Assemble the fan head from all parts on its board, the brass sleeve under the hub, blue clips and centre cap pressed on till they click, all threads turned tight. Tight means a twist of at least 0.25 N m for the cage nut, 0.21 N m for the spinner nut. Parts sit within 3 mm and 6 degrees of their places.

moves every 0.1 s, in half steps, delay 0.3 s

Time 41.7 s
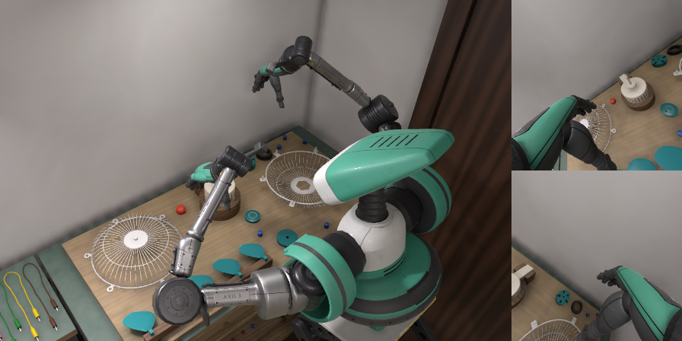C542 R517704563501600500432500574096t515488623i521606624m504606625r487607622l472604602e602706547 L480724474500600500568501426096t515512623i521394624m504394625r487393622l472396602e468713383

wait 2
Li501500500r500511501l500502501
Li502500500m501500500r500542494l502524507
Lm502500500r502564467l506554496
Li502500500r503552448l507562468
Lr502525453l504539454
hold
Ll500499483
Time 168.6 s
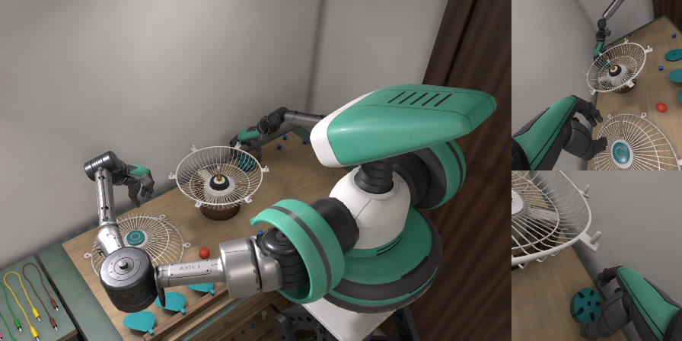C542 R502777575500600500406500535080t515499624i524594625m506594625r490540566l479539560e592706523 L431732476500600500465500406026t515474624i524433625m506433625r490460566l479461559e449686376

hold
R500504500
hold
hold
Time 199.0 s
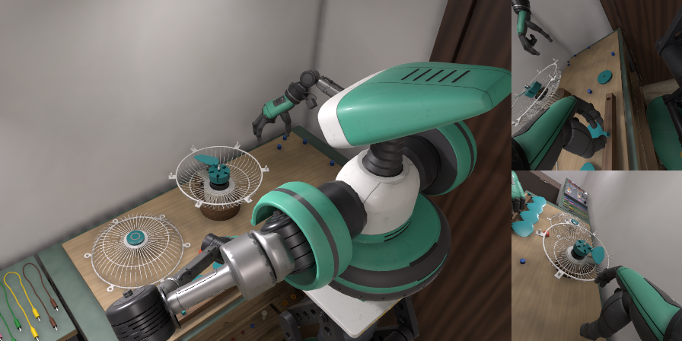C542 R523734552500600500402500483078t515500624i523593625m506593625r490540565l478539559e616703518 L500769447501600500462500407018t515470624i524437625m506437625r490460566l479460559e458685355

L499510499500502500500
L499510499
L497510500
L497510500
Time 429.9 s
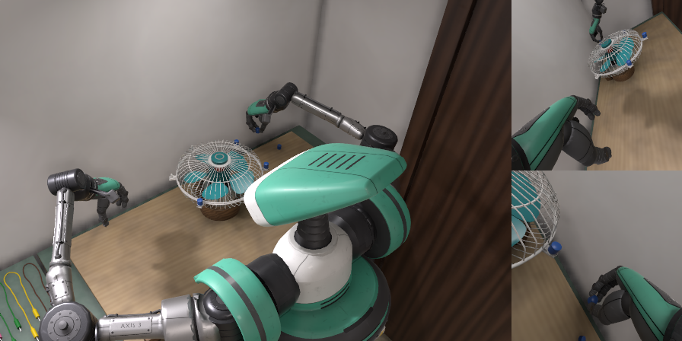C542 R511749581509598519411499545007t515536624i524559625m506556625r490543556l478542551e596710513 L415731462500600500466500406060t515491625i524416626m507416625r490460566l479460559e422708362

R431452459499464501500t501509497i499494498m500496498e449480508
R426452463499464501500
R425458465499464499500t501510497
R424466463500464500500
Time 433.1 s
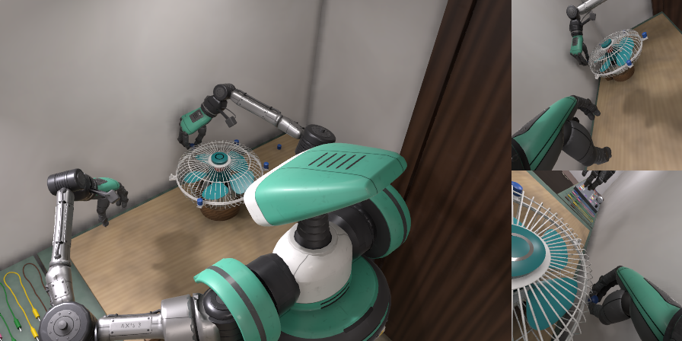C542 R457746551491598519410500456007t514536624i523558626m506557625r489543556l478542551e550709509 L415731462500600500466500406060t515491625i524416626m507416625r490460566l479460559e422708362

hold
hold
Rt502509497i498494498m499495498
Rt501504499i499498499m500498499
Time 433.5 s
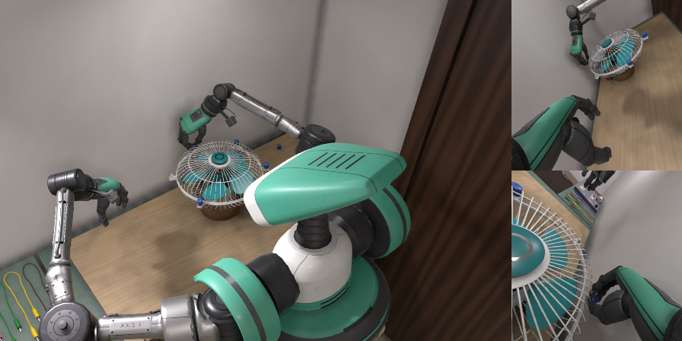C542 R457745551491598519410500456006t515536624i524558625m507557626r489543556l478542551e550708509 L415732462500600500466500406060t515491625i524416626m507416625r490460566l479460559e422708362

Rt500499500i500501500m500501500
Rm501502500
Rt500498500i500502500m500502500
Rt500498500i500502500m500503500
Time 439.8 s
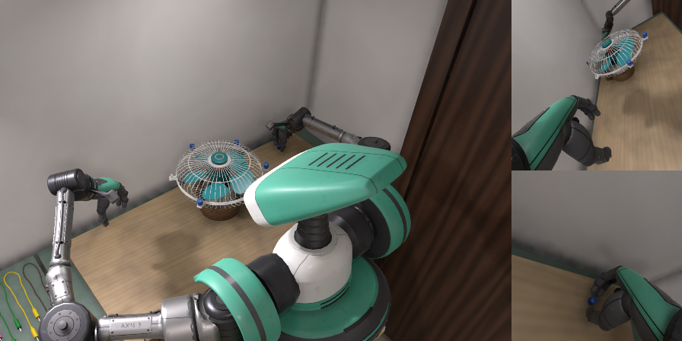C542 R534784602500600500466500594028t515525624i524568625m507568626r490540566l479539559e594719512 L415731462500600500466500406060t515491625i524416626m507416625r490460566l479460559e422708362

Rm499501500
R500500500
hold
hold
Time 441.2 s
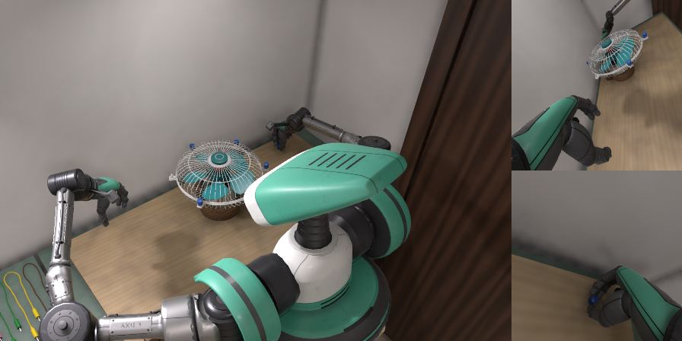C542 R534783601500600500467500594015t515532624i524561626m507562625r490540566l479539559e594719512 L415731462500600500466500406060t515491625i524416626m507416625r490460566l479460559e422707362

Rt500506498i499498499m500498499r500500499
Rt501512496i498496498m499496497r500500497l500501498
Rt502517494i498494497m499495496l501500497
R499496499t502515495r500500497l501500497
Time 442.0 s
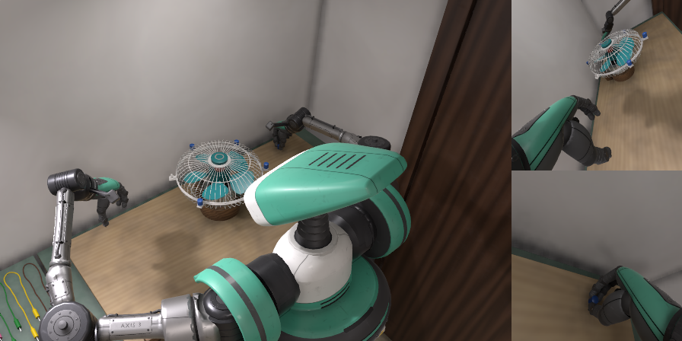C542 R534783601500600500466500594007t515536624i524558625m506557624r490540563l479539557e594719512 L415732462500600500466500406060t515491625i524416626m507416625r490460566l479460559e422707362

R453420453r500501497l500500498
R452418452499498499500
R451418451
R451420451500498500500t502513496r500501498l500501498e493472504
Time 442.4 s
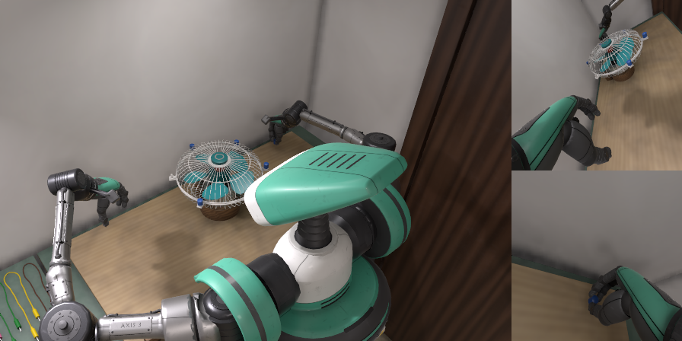C542 R529772596499600500466500594006t515536624i524557625m506557625r490540560l479539554e597715512 L415731462500600500466500406060t515491625i524416626m507416625r490460566l479460559e422707362

R451420451500498500500
R452418452499498499500
R449418452r500501499l500501499
R449420452500498500500
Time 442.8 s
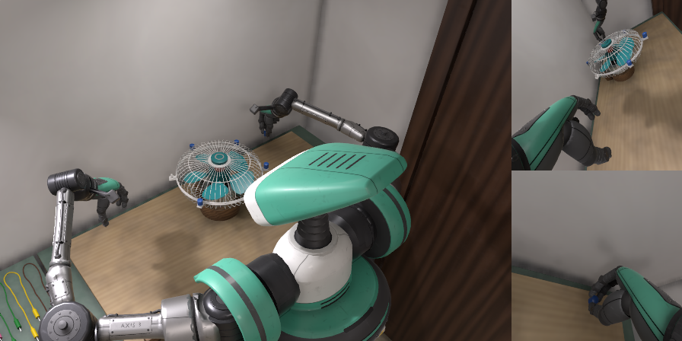C542 R518755586500600500465499594006t515536624i524557625m506557625r490541558l479540553e597710513 L415732462500600500466500406060t515491625i524416626m507416625r490460566l479460559e422708362

R448424448500498500500
R445432445r499501499l500501500
R439444439499498499500e458472503
R434456434
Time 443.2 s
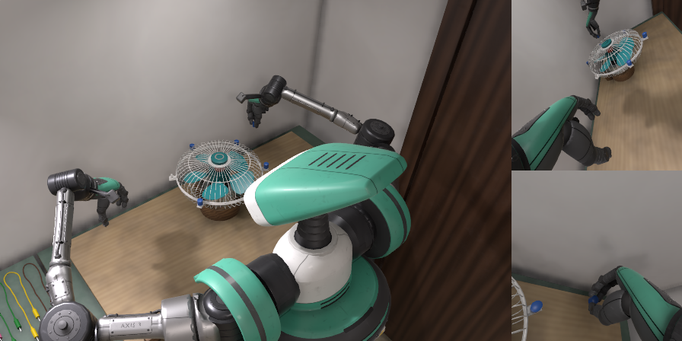C542 R507737575500600500464500593006t515536624i524557625m506557625r490542556l478541551e592705514 L415731462500600500466500406060t515491625i524416626m507416625r490460566l479460559e422708362

R426470429500498500500
R425484428
R426494426500498500500
R426498426e439488493
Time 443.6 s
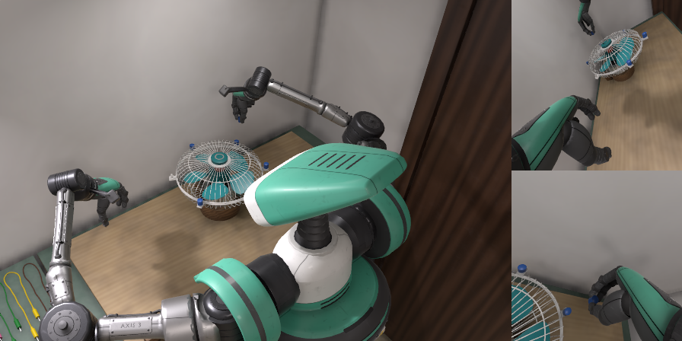C542 R494725563500600500463500593006t515536624i524557625m506557625r490543556l478542551e582700515 L415732462500600500466500406060t515491625i524416626m507416625r490460566l479460559e422708362

R424500426499498501500e436490490
R424502426e435490486
R425510425500498500500
R426514426500498500500
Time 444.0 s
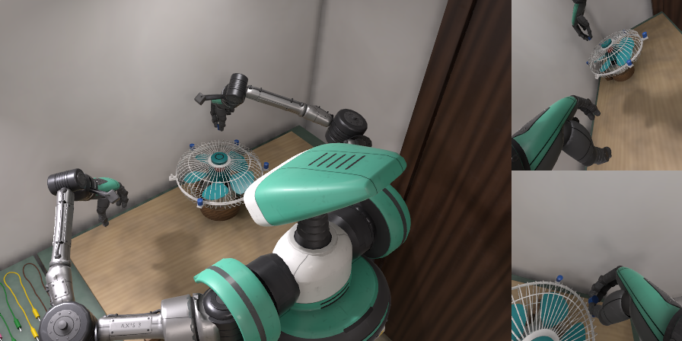C542 R478723547500600500462500593006t515536624i524557625m506557625r490543556l478542551e570698514 L415731462500600500466500406060t515491625i524416626m507416625r490460566l479460559e422708362

R428530431500498500500
R432540435500498500500
R438550441500498500500
R446556446e451516476
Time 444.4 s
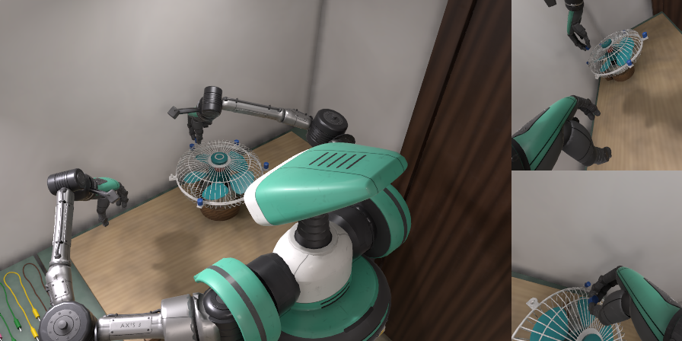C542 R462725531500600500461500592006t515536624i524557625m506557625r490543556l478542551e555697511 L415732462500600500466500406060t515491625i524416626m507416625r490460566l479460559e422707362

R462550462e469512483
R479536479
R492520492t503513496i498492497
hold
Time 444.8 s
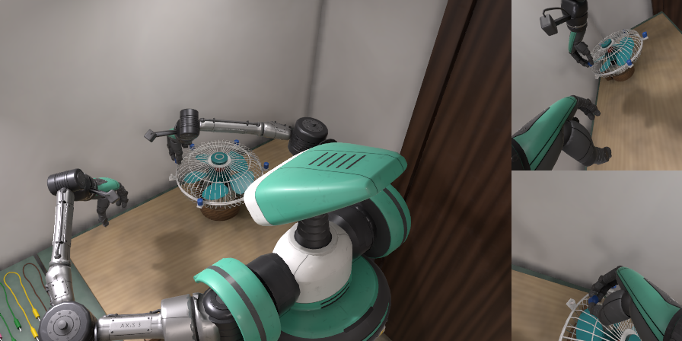C542 R448735518500600500460500592006t515536624i524557625m506557625r490543556l478542551e543700505 L415732462500600500466500406060t515491625i524416626m507416625r490460566l479460559e422707362

hold
hold
R500500500
R499504499
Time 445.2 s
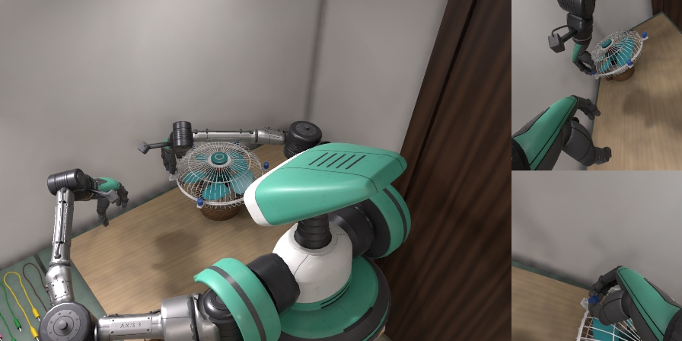C542 R445740515500600500460500592006t515536624i524557625m506557625r490543556l478542551e540702504 L415731462500600500466500406060t515491625i524416626m507416625r490460566l479460559e422707362

R497508500
R497510500
R500510500
R501510499
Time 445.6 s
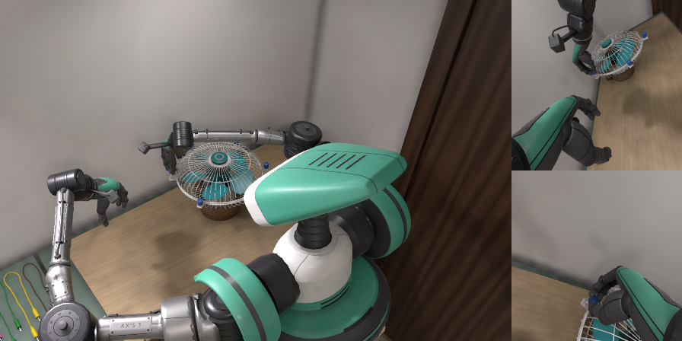C542 R445741515500600500460500592006t515536624i524557625m506557625r490543556l478542551e540702504 L415732462500600500466500406060t515491625i524416626m507416625r490460566l479460559e422707362

R500508500
R500510500
R500510500
R501510499
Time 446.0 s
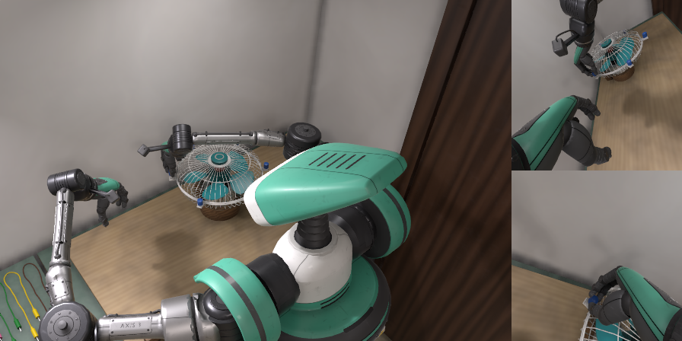C542 R445743515500600500460500592006t515536624i524557625m506557625r490543556l478542551e540703504 L415732462500600500466500406060t515491625i524416626m507416625r490460566l479460559e422707362

R500508500
R500510500
R500498500
hold
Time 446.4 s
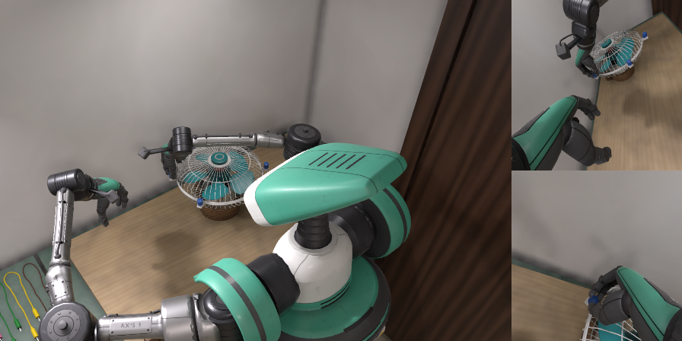C542 R445745515500600500460500592006t515536624i524557625m506557625r490543556l478542551e540705504 L415732462500600500466500406060t515491625i524416626m507416625r490460566l479460559e422707362

R500500500
hold
hold
hold
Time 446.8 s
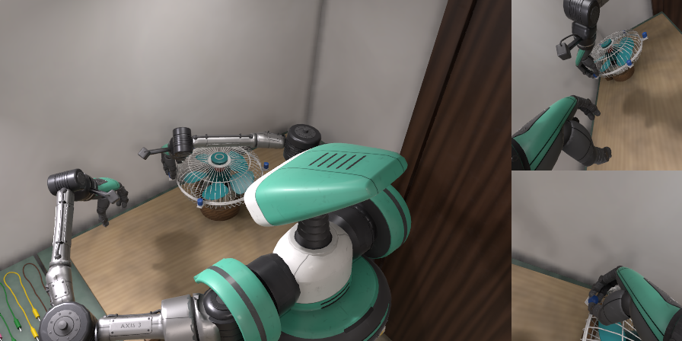C542 R445745515500600500460500592006t515536624i524557625m506557625r490543556l478542551e540705504 L415732462500600500466500406060t515491625i524416626m507416625r490460566l479460559e422707362

hold
Lt516493501i501490499m500495501r500500501
Lt543469494i501477496m500482502r500502514l500501506
Lt554445477i502456483m499456495r497477546l497494528
Lt538429460i502453475m498440479r492426548l487461544
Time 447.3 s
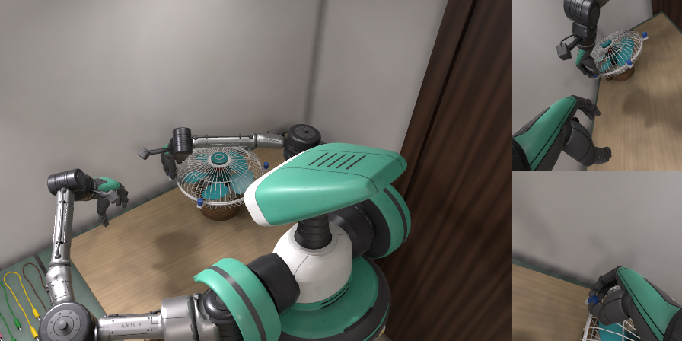C542 R445745515500600500460500592006t515536624i524557625m506557625r490543556l478542551e540705504 L415731462500600500466500406060t516491625i524416626m507416625r490460566l479460559e422707362

Lt503432454i501469481m498457481r493395514l478425525
Lt486455468l481428502
Lt488481487i500494494m499492492r500470486l494453483
Lt494498501i497506506m499503502r500497497l500488492
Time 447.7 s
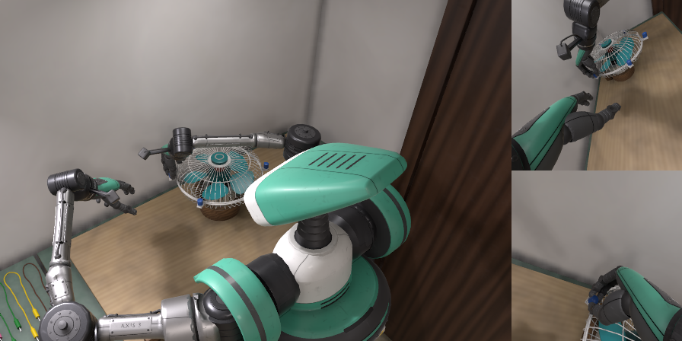C542 R445745515500600500460500592006t515536624i524557625m506557625r490543556l478542551e540705504 L415732462500600500466500406050t575430597i526367607m505363616r485418621l470444599e422707362

Lt496514510i491535523m499537517r501526515l502502502
Lt487527513i491569528m500587507r503568511l507539515
Lt476540507i495579516m502594471r506593478l516572495
Lt467542495i499554503m503565453r506572453l517570468
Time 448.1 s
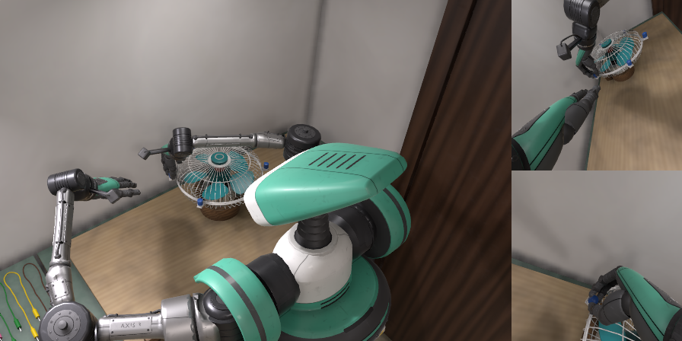C542 R445745515500600500460500592006t515536624i524557625m506557625r490543556l478542551e540705504 L415731462500600500466500406027t560400578i525363604m504354609r483363605l459382590e422707362

Lt475531492i500525497r504531452l506541457
Lt487517494i499507499r501505476l504509472
Lt495507498i500504499m500501494l503500490
Rt501510497i498493498m500497499 Lt497504499i500505499m500500496r500500497l502500496
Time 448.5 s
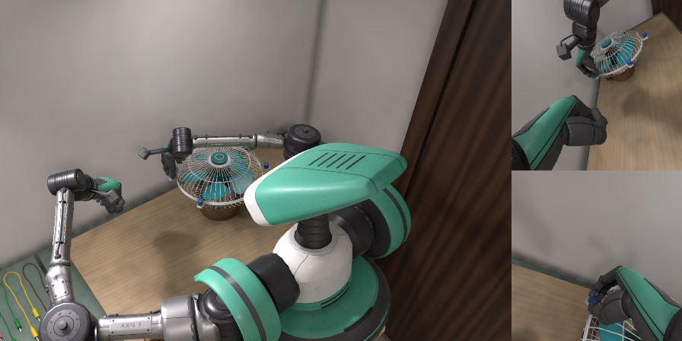C542 R445745515500600500460500592006t515536624i524557625m506557625r490543556l478542551e540705504 L415732462500600500466500406000t532443585i517443627m506455584r489459581l472459579e422707362

Rt500503499i499498499m500499499
R500498500t500499500i500501500m500501500 Li501504499l501500499
Rt500499500i500501500m500501500
Rt500498500i500502500m500502500
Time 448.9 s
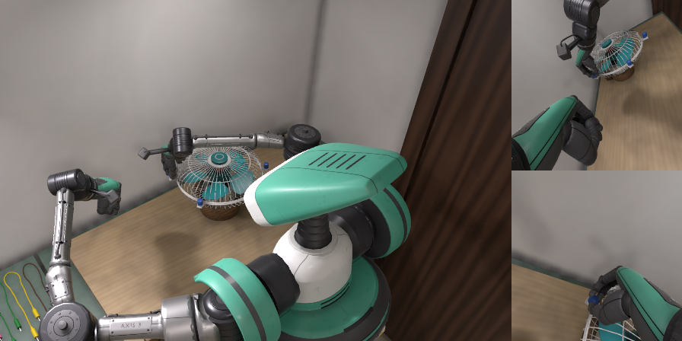C542 R445745515500600500460500592006t515536624i524557625m506557625r490543556l478542551e540705504 L415731462500600500466500406000t522455581i517449626m506457575r490460567l477461560e422707362

Rt500498500i500502500m500503500
Rt501494500i500506500m500507500r500499502l500499501
Rt500495500i500506500
Rr500500505l500499504
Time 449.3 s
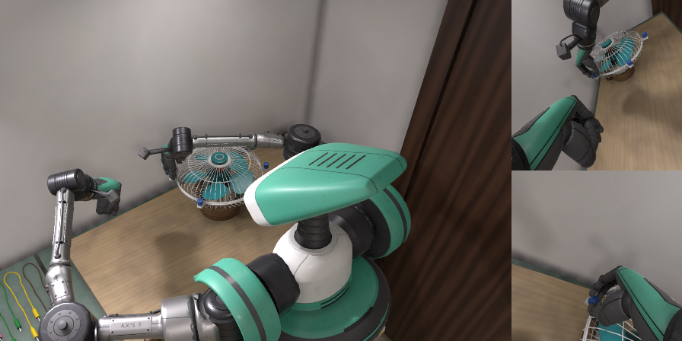C542 R445745515500600500460500592011t515533624i524559625m506559625r490543556l478542551e540705504 L415732462500600500466500406000t521456580i517452625m506457574r490460566l478461560e422707362

Rr500499504l501498506
Rr500499507
Rl501500503
Rr500499504l501500502
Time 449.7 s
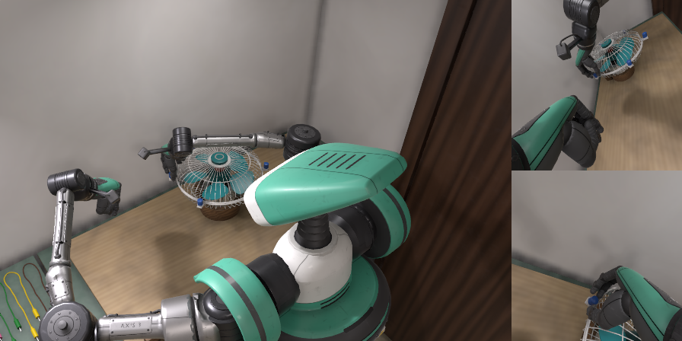C542 R445745515500600500460500592022t515528624i524565625m506565625r490542559l477541553e540705504 L415732462500600500466500406000t521456580i518452625m506457574r490460566l478461560e422707362

R500498500r500500502
R500494500l500500501
R501478499l500500501
R501462499
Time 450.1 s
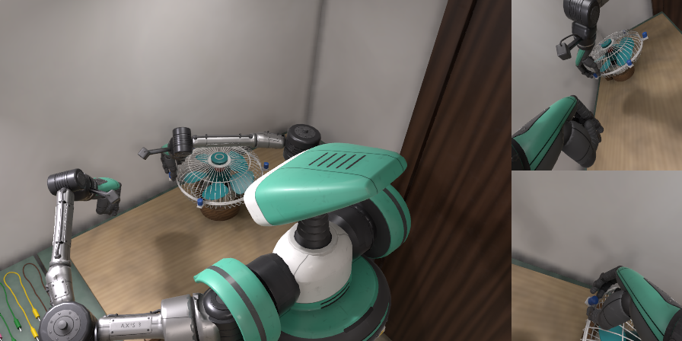C542 R445745515500600500460500592023t515528624i524566625m506565625r490540565l478540558e540705504 L415732462500600500466500406000t521456580i518452625m506457574r490460566l478461560e422707362

R501454499
R500458500
R500474500
hold
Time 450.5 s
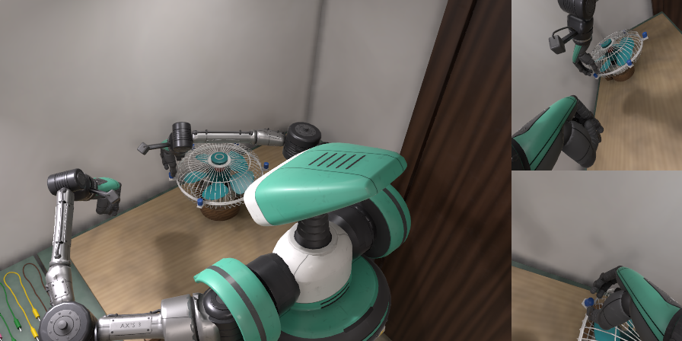C542 R445740515500600500460500592023t515528624i524566625m506565625r490540566l478540559e540703504 L415732462500600500466500406000t521456580i518452625m506457574r490460566l478461560e422707362

hold
hold
Rt504502500i500505501m500501501
Rt527513498i501522501m501513504r500499507l500500501
Rt546532486i502547494m501546503r499507532l500500517
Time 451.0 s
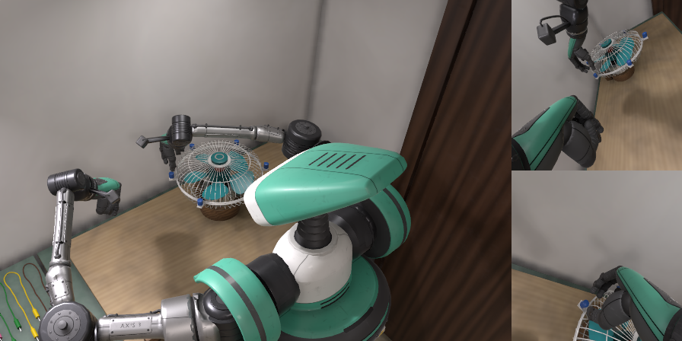C542 R445735515500600500460500592023t515528624i524566625m506565625r490540566l478540559e539701503 L415732462500600500466500406000t521456580i518452625m506457574r490460566l478461560e422707362

Rt547550469i502565477m499565493r495547553l493522541
Rt523558457i501550476m498569476r493592534l482564537
Rt496549461i500528481m498542477r494592503l482578512
Rt491527477i500510491l486562486
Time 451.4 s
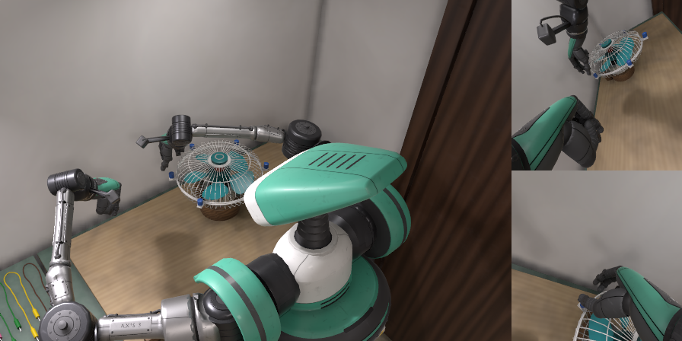C542 R445735515500600500460500592035t551546619i526599625m507594631r489541586l479538569e539701503 L415732462500600500466500406000t521456580i518452625m506457574r490460566l478461560e422707362

Rt493509493i499500501m499503497l496526484
Rt500493506i493478517m499478514r500496503
Rt494479513i490445527m499430516r502456517l501484510
Rt482466512i493422520m501402483r506413499l510442513
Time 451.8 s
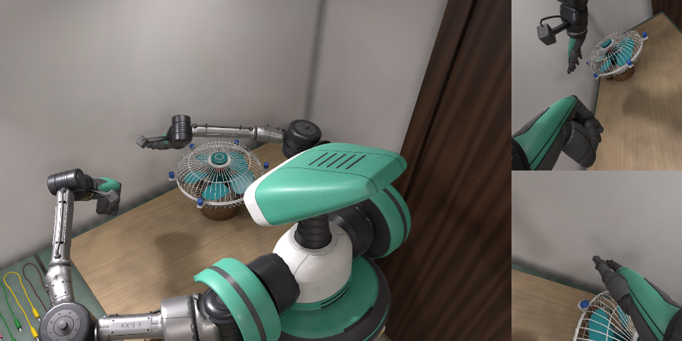C542 R445735515500600500460500592028t561601575i526639602m505649607r483637604l460618591e539701503 L415732462500600500466500406000t521456580i518452625m506457574r490460566l478461560e422707362

Rt469457502i497432506m502421455r507414462l517422484
Rt470463493m502463453r505447451l515439461
Rt480475494l511475461
Rt491489497l504497481
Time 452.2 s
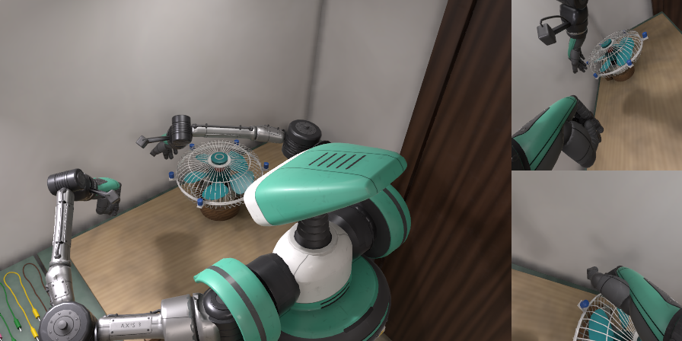C542 R445735515500600500460500592000t548577589i517576629m504562612r487572615l465583603e539701503 L415732462500600500466500406000t521456580i518452625m506457574r490460566l478461560e422707362

Rt496496497i500498500m500500498r500499494
R510496501501496501500t497498498i501496499m500500498r500500495l500500498 L506500508501498499500
R523492503501490501500t498498498 L514500525504492499500
R540488508501482504500i500499500 L527498547507486496500
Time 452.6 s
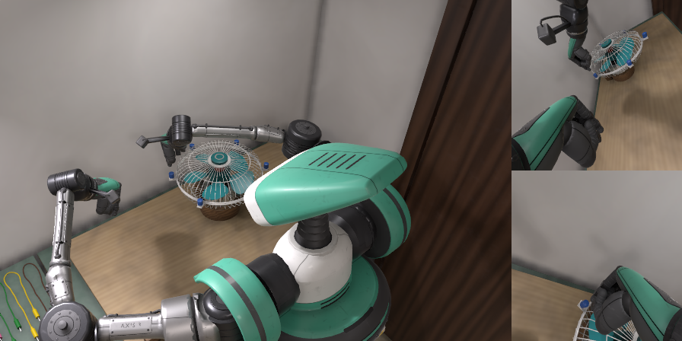C542 R445735515500600500460500592000t524546583i517550625m506543576r490540571l478539561e539701503 L415732462500600500466500406000t521456580i518452625m506457574r490460566l478461560e422707362

R558482513503474506500e582500540 L540498565511482494500
R569480516504470507500 L547500578514480494500
R572478516504468507500 L550500583514478494500
R574478514503466508500 L548500585516476493500
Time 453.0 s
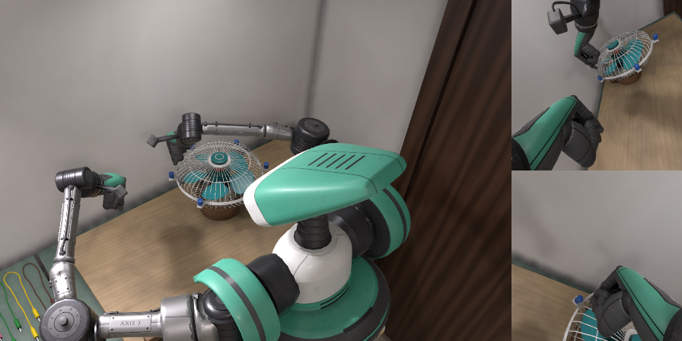C542 R450733516498600501451498587000t521544580i517547624m506543574r490540566l478539560e545701507 L418731469502600504473505404000t521456580i518452625m506457574r490460566l478461560e421708364

R574476514503466508500 L548500585517474494500e501502547
R572476516504466507500 L550504583517474494500e503498548
R572478516504468507500 L550506583516476496500
R572478516501468507500 L547512581516476496500
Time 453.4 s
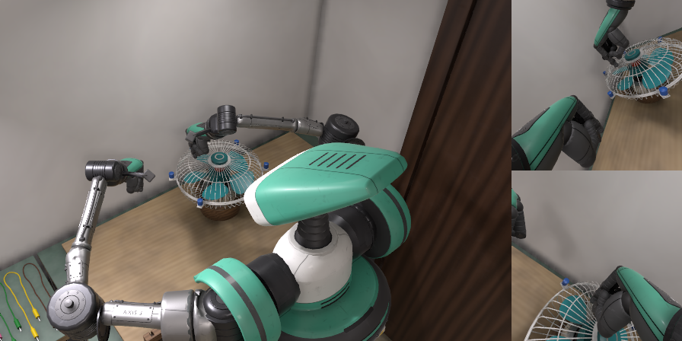C542 R466729520491600503432491573000t521544580i517548625m506543574r490540566l478539560e566702514 L429732487506599515490516402000t521456580i518452625m506457574r490460566l478461560e421710373

R572478516501466507500e598500487 L544518578517476497500
R572480516504466507500 L540520565516480499500
R574480517503468508500 L530518547511486500500
R575486516501468507500 L516512527507492499500
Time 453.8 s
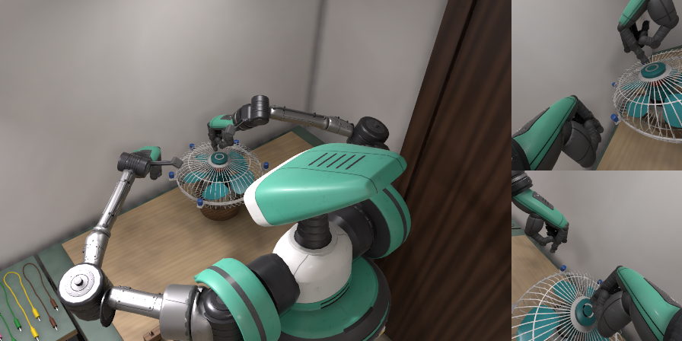C542 R481724523485599503417485554000t521544580i517548625m506543574r490540566l478539560e588705515 L439733505505596527508526404000t521456580i518452625m506457574r490460566l478461560e422710385

R572494516501466507500
R568506514500466508500
R562520514497466508500
R555534516497466508500 L500500500
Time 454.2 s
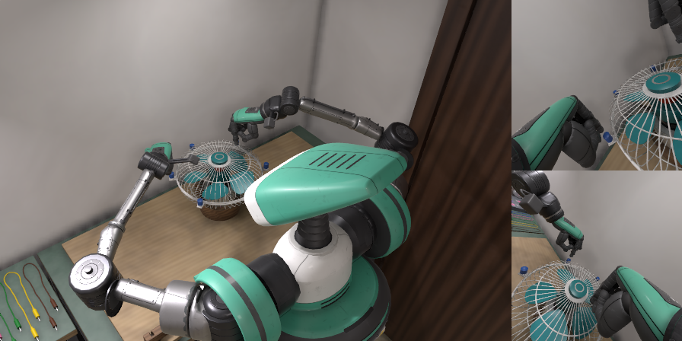C542 R497721526478598501408479532000t521544580i517548625m506543574r490540566l478539560e607705510 L444737514504594534517533407000t521456580i518452625m506457574r490460566l478461560e425713393

R549544516497466508500
R544552513497468508500
R540554511499468507500
R533548507499472507500
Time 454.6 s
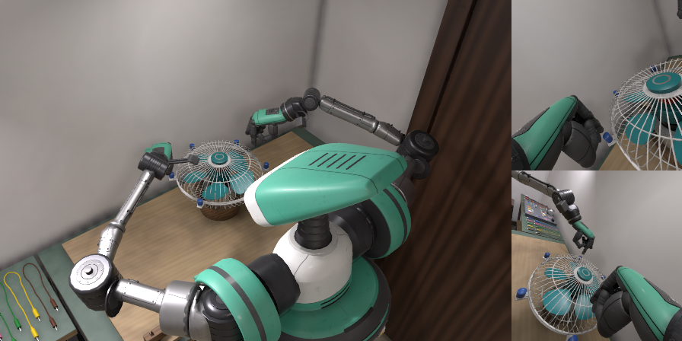C542 R509726529472596494404473509000t521544580i517548625m506543574r490540566l478539560e620706503 L444737514504594534517533407000t521456580i518452625m506457574r490460566l478461560e425713393

R523536506500480506500
R513524504500488503500
R506510500
R501502499
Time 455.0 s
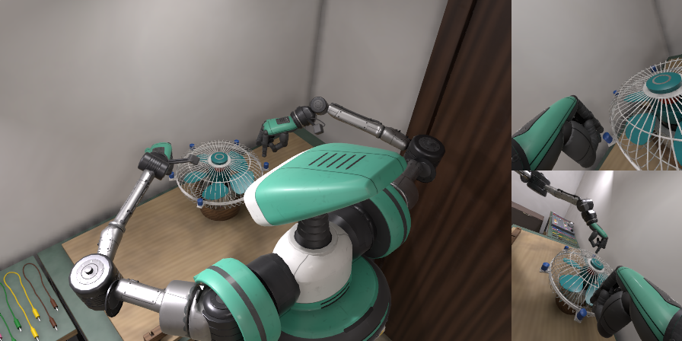C542 R517736531469594487406468489000t521544580i517548625m506543574r490540566l478539560e625708500 L444737515504594534517533407000t521456580i518452625m506457574r490460566l478461560e425713393

hold
hold
R504506499 L501506496500498500500
R508512497 L503512492
R506514497 L504514493
